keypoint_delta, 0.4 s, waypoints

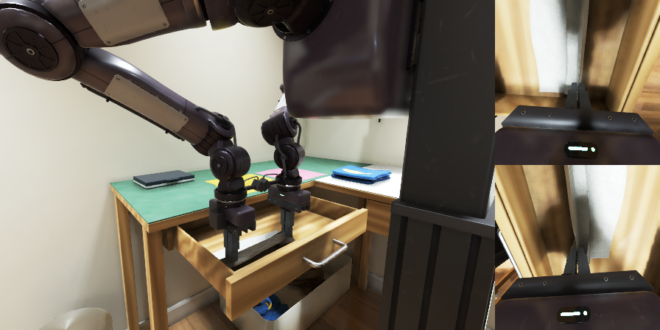R 109 286 584, 0 100 0, -64 0 77, 2. L -35 285 464, 0 100 0, 64 0 -77, 2. Base. Camera 1031, 0 17 99, 100 0 0

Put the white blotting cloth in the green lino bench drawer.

R502514497504499497498499504 L502513497502500497497500504
